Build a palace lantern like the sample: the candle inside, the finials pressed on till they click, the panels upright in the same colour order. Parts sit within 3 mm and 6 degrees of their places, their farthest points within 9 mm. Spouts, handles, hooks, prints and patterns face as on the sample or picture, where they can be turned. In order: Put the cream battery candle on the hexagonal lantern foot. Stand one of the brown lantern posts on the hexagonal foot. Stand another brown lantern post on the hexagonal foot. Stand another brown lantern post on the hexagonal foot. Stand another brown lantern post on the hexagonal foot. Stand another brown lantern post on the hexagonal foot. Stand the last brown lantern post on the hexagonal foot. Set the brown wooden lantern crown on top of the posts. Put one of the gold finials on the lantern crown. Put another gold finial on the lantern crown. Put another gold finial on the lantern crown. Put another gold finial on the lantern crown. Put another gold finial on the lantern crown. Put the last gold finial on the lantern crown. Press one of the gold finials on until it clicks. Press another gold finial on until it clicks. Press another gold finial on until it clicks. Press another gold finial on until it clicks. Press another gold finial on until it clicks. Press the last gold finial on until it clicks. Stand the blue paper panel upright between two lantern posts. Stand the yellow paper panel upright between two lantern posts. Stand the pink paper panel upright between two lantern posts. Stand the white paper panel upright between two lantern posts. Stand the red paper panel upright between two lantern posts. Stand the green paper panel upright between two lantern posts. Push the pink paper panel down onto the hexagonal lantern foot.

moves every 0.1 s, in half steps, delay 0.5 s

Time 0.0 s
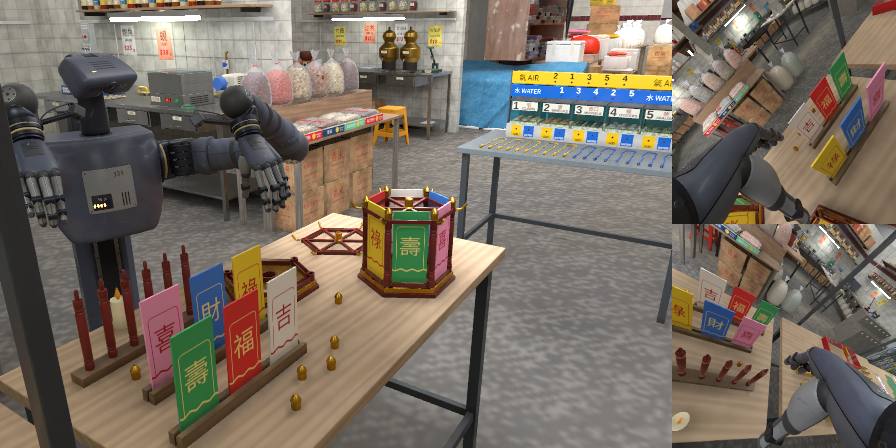C520 R366581502500600500557500418096t515488623i521606624m504606625r487607622l472604602e279562503 L459587537500600500443500582096t515512623i521394624m504394625r487393622l472396602e471576624

hold
B500500504
B500500514
B500500527
R503500502 L502500504 B499500540
L504500505 B499500552
R502498504 B499500561
R502498504 B499500568
B499500572
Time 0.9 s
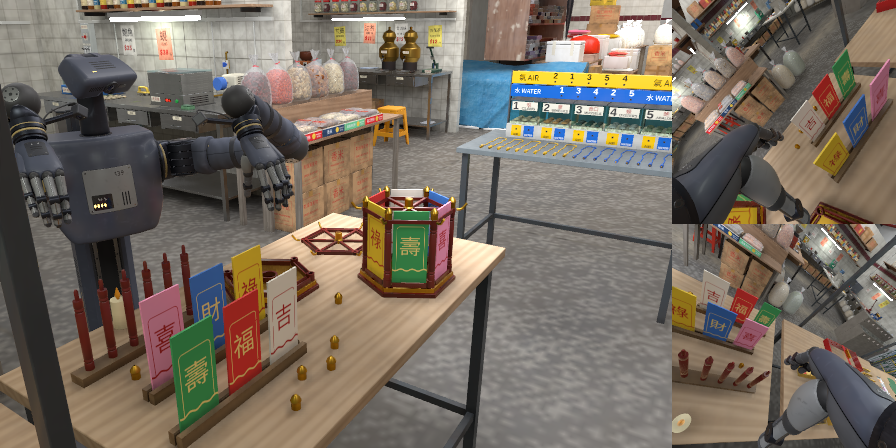C520 R368581503500600500559500419096t515488623i521606624m504606625r487607622l472604602e281562503 L460587539500600500441500581096t515512623i521394624m504394625r487393622l472396602e471576626

L501500503 B500500574
R500500500 B499500573
B499500570
B499500565
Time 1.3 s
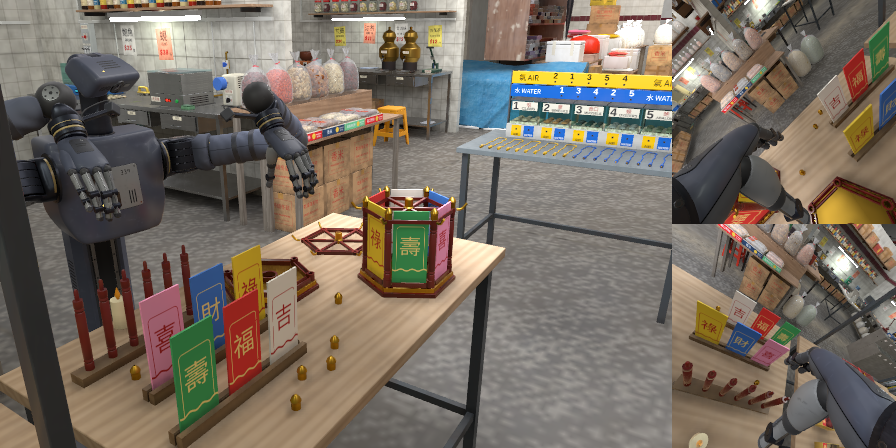C520 R389581511500600500572500431096t515488623i521606624m504606625r487607622l472604602e300562496 L473587563500600500428500569096t515512623i521394624m504394625r487393622l472396602e469576647

B500500557
L499500497 B499500546
B499500534
R497500498 L498498496 B500500521
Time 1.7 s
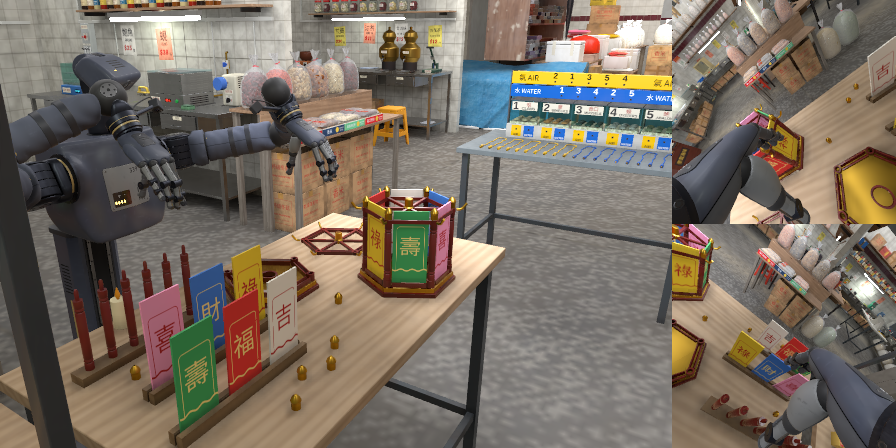C520 R414581526500600500586500448096t515488623i521606624m504606625r487607622l472604602e329561492 L484587596500600500414500552096t515512623i521394624m504394625r487393622l472396602e461576676

L498498496 B499500509
R499500495 L499500495 B491500501
B480500499
B474500499
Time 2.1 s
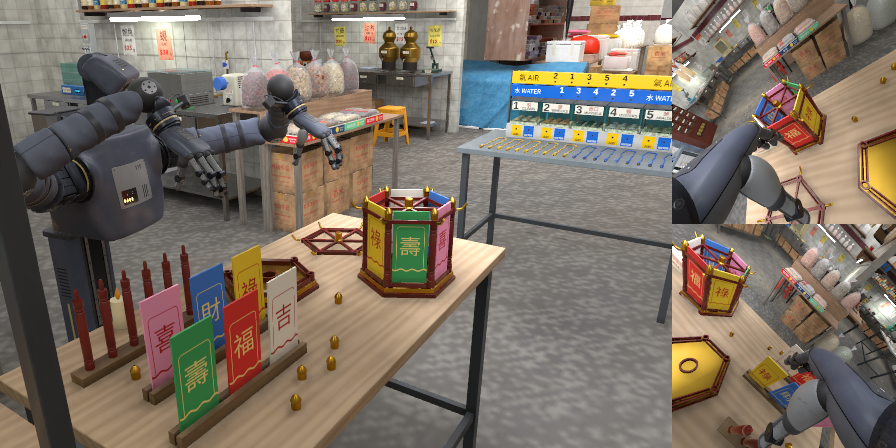C520 R429581541500600500593500463096t515488623i521606624m504606625r487607622l472604602e353561493 L487587620500600500407500537096t515512623i521394624m504394625r487393622l472396602e450576698

B479500500
B491500498
B499500492
B501500486
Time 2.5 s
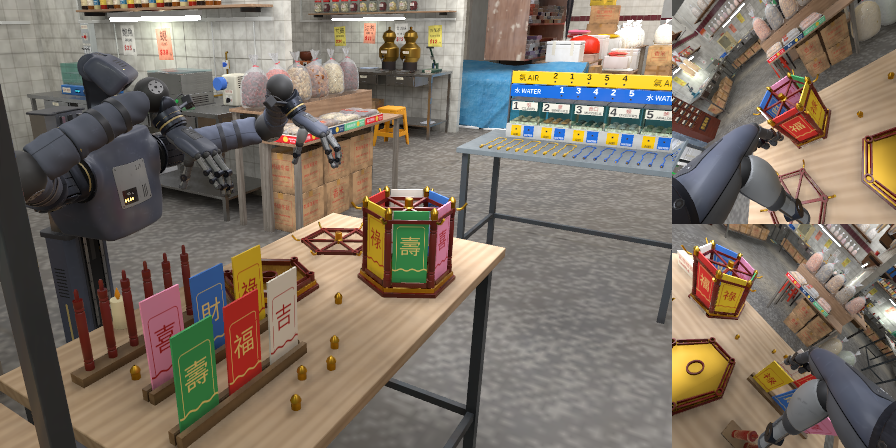C520 R429581543499600500594501466096t515488623i521606624m504606625r487607622l472604602e357562494 L485588624499600500406499535096t515512623i521394624m504394625r487393622l472396602e445576703

B501500487
hold
hold
hold
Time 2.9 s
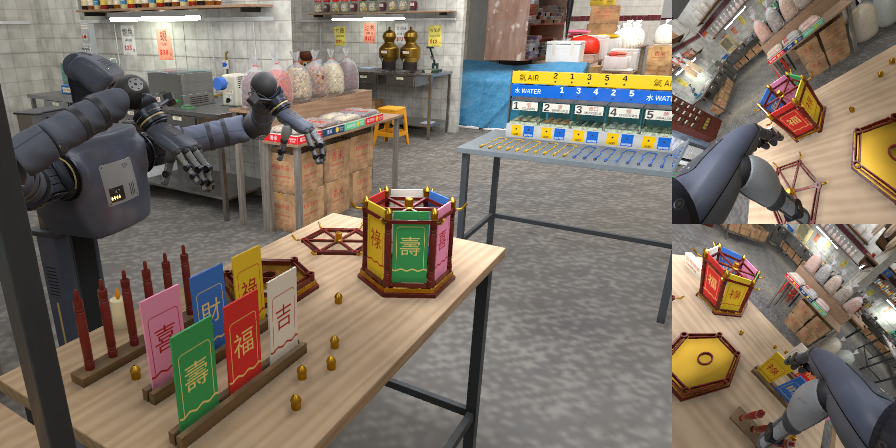C520 R419580547501600500594499465096t515488623i521606624m504606625r487607622l472604602e348562497 L475586628501600500406501535096t515512623i521394624m504394625r487393622l472396602e438576705

R504502500
hold
hold
hold
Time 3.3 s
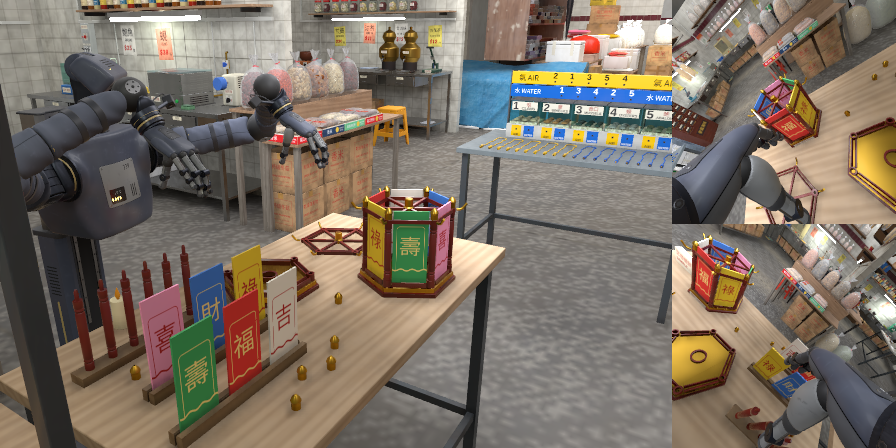C520 R418581542500600500593500462096t515488623i521606624m504606625r487607622l472604602e345562496 L477586622500600500407500538096t515512623i521394624m504394625r487393622l472396602e441576701

hold
hold
hold
hold
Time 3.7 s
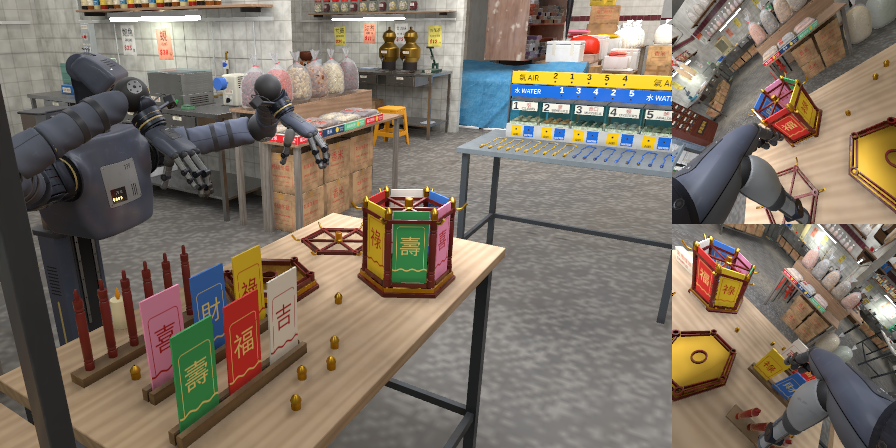C520 R419581543500600500593500463096t515488623i521606624m504606625r487607622l472604602e345562496 L478587622500600500407500537096t515512623i521394624m504394625r487393622l472396602e440576701

Li501500500r500511501l500502501
Li502500500m501500500r500542494l502524507
Li502500500m502500500r502564467l506554496
Lr503552448l507562468
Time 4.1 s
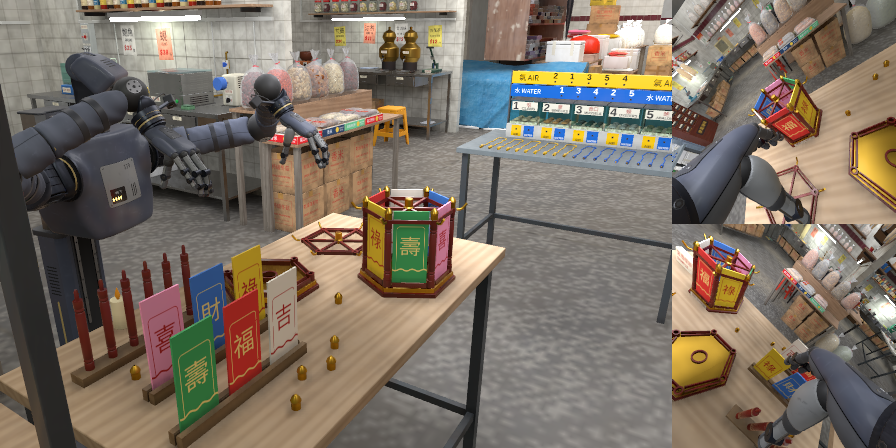C520 R419581543500600500593500463096t515488623i521606624m504606625r487607622l472604602e345562496 L478587622500600500407500537096t515512623i521394624m504394625r487393622l472396602e440576702

Lr502524453l504539454
Li501500500l502512462
hold
Lr500500498
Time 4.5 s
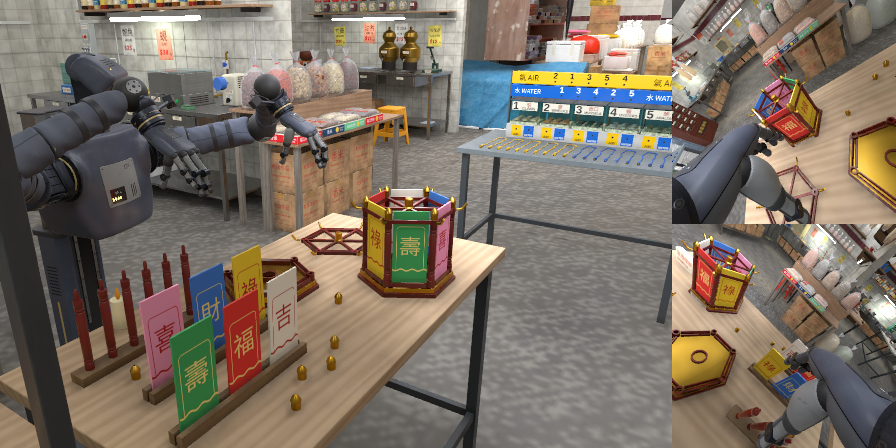C520 R419581543500600500593500463096t515488623i521606624m504606625r487607622l472604602e345562496 L477587622500600500407500537096t515512623i522395624m504394625r487421620l473410608e440576702

Lr500500498l500500498
Ri501500500r500489501l500498501
Ri502500500m501500500r500458494l502476507
Rm502500500r502436467l506446496
